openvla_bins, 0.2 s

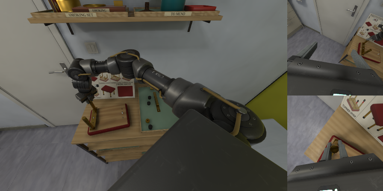R -375 37 664, -29 51 81, 54 -61 58, 21. L -574 167 146, -39 -10 91, 90 -24 36, 110. Base. Head -41 46. Camera 1487, 0 -69 -72

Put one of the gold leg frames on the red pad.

128 131 131 128 128 128 2 128 128 128 128 128 128 255 128 128 128 128 128
